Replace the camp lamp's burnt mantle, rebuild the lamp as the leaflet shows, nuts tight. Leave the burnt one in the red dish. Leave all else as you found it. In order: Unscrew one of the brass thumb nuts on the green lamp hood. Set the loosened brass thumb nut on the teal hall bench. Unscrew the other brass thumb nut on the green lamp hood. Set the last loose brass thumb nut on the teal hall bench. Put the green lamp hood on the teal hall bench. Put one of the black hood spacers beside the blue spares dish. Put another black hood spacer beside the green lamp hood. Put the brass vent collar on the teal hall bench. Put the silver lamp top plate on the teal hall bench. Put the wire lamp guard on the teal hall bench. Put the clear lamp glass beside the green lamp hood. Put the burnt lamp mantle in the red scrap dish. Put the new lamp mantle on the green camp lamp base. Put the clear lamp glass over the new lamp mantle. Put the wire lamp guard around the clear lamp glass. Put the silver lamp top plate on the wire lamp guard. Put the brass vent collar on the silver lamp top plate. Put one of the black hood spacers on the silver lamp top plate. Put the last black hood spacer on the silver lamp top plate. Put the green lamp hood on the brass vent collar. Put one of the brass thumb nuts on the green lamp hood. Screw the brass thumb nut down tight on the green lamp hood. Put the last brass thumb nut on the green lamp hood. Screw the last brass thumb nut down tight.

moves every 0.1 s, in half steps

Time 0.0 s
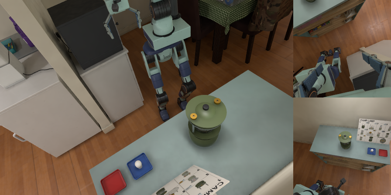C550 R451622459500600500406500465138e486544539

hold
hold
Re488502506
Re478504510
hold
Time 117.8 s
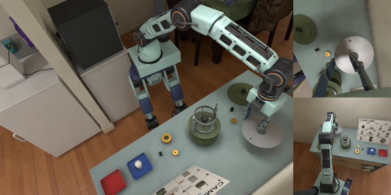C550 R578682347499600501550501414054e521584408

R516604492
R510596494
R504576498
R502558500
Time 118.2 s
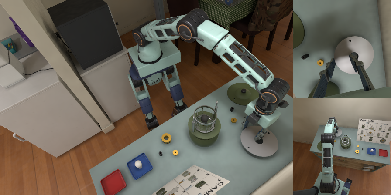C550 R580701346500600501550501414054e525594404

R500538500
R500526500
R500514500
R500506500
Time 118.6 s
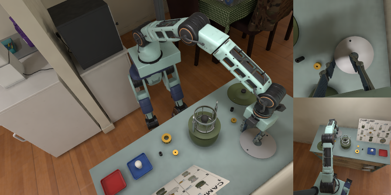C550 R580706346500600501550501414054e526598403

hold
R500504500498498500500
hold
hold
R500506500500500500516
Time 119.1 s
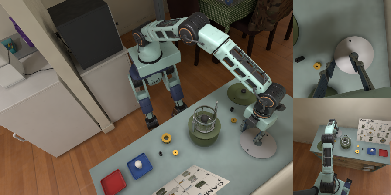C550 R580706346500600500551500414054e526597403

hold
R498504500
hold
R498500500
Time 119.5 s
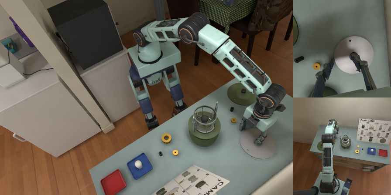C550 R581706346500600500551500414070e526598403

R498488500
R500468500
R500436500
R498412502500500500538
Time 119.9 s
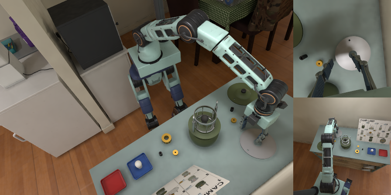C550 R580699346500600500551500414070e524594404

R492398502
R488390502500502500500
R480390502e480448526
R474394504
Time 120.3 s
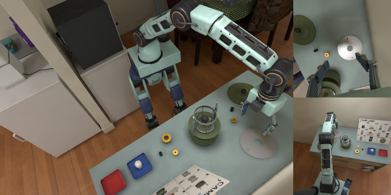C550 R578676346500600500550499414107e520582409

R464400506
R452404506
R436410510
R424426514
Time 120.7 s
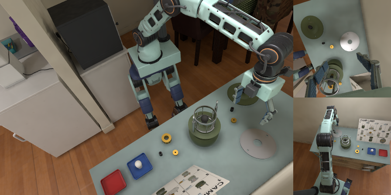C550 R568655347501600500551499414108e511570414

R408448511
R400472513
R394498513
R398518513
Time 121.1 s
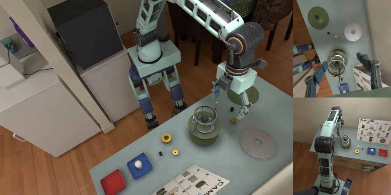C550 R547648350501600499551499414108e498559422

R410538511
R428548510
R456542506
R482528504
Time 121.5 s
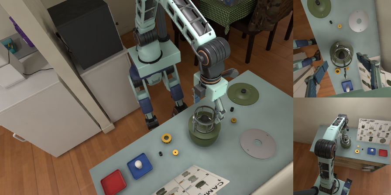C550 R531657352501600500551499414108e492555425

R496516502
R498506500
hold
hold
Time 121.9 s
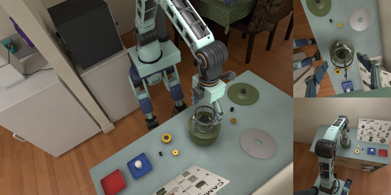C550 R530659352500600500550500414108e492555424

R500514500
R500528500
R500540500
R500540500
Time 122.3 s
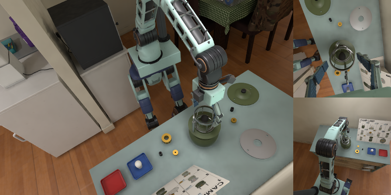C550 R530664352500600500550500414108e493557423

R500530500
R500518500500498500500
hold
R500502500
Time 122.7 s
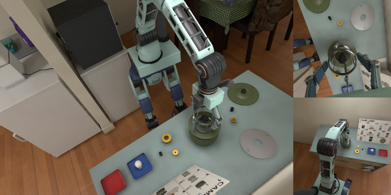C550 R530669352500600500551500414108e493558421

R500500500500500500474
hold
hold
hold
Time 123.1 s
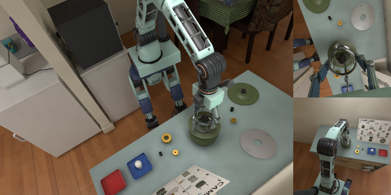C550 R530669352500600500551500414090e493558421

hold
hold
hold
hold
R500486500
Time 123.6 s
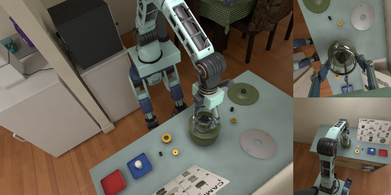C550 R530669352500600500551500414090e493558421

R500468500
R500442500
R500422502
R500412500
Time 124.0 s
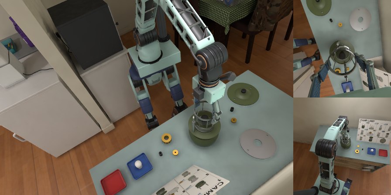C550 R530657352500600500551500414090e491555425

R500412500
R500412500
R500414502500502500500
R500426502
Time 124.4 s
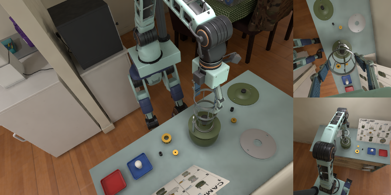C550 R530640352500600500551500414090e489552429

R502442504
R510456518
R522470540
R534484568
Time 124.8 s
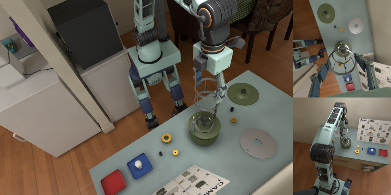C550 R532628356500600500551500414090e489551433

R541498586
R543520590
R541542584
R538564574
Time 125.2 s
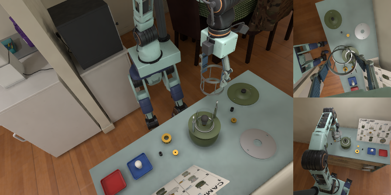C550 R541632375500600499551500414090e487547444

R532578562
R526588550
R520596540
R516600528
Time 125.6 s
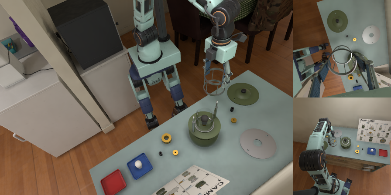C550 R546648386499600500550500414090e489547444

R512604522
R508604516e534518472
R504602510500498498500e538522470
R504596504e536524464
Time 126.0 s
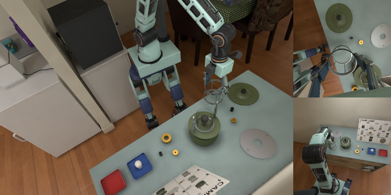C550 R549674391500600500551501414090e497551438

R502586500
R500570500
R498550500
R498534502
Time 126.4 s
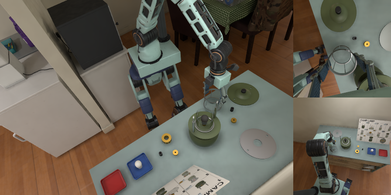C550 R549690391500600500551500414090e503556431

R500524500
R500514500
R502506500
R500504500
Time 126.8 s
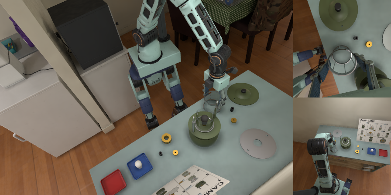C550 R549693391500600500551500414090e504557429

hold
hold
R500504500500500500518
hold
hold
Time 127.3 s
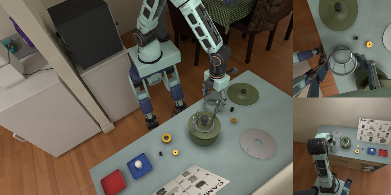C550 R549694391500600500551500414101e505558429

hold
hold
hold
R500492500
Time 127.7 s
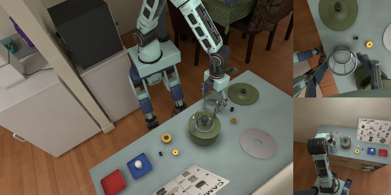C550 R549694391500600500551500414108e505558429

R500480500
R500454500
R500426500
R498406498500500500480
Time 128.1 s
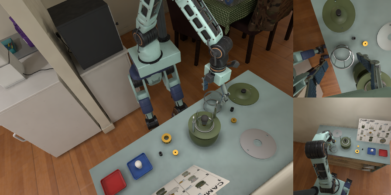C550 R549682391500600500551500414108e500554433

R496396492
R492396484
R488396476
R480404462
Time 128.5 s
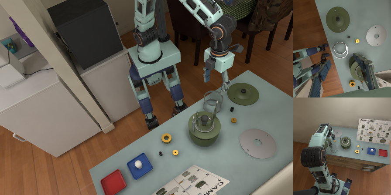C550 R547659387501600500551500414088e492549442

R472416448
R466434432500502502500
R460456420
R457484412
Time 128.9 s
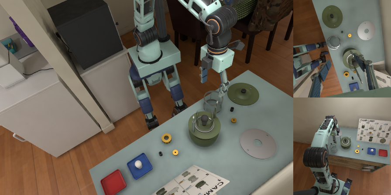C550 R541647374500600500551500414088e489548440

R455508406
R459530414
R464544426
R474544448
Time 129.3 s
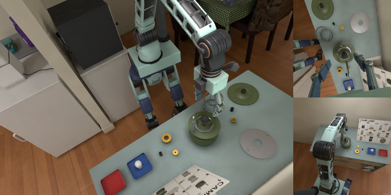C550 R532652355500600501551500414088e491554428

R486536474
R496522492
hold
hold
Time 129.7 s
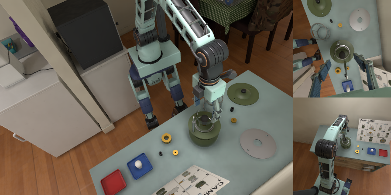C550 R530657352500600500551500414088e491555425

hold
R500500498
R500506500
R498516500
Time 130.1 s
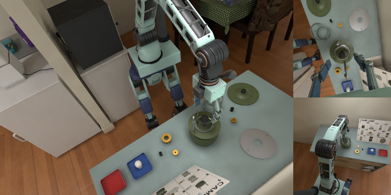C550 R530658352500600500551500414088e491555425

R500530502500498500500
R500544500
R500546500
R500538500
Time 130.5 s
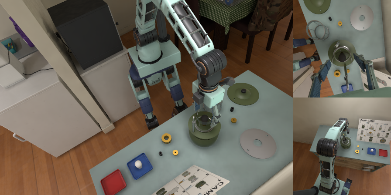C550 R530667352500600500551500414088e492557422

R500528500
R500518500
hold
R500502500
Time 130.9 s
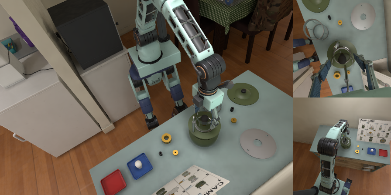C550 R530670352500600500551500414088e493558421

hold
R500500500500500500475
hold
hold
hold
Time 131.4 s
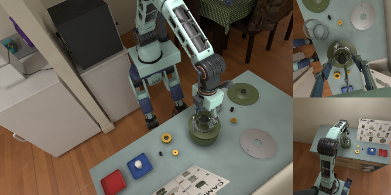C550 R530670352500600500551500414072e493558421

hold
hold
hold
hold
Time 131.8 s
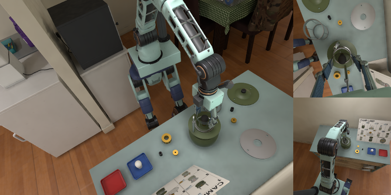C550 R530670352500600500551500414072e493558421

R500486500
R500468500
R500440500
R500416500
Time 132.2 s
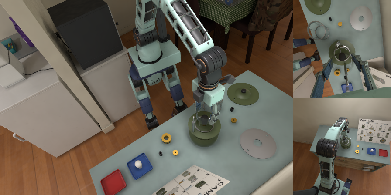C550 R530661352500600500551500414072e492556423

R500400502
R502396502
R508396502
R518402506
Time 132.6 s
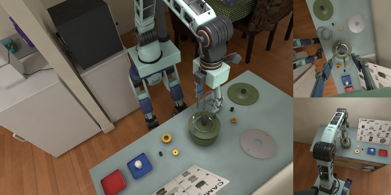C550 R531639352500600499551499414072e489553429

R532424510
R546444514
R562470520
R576494524e536510498
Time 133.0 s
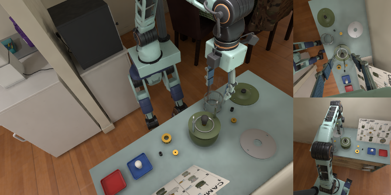C550 R541628356500600500551500414072e492553429

R586518527
R590538527
R588552527
R580562524
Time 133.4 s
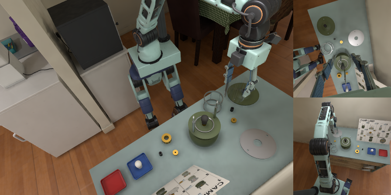C550 R559636362499600500551500414072e501557428

R578570524
R574574522
R568576522
R562580520
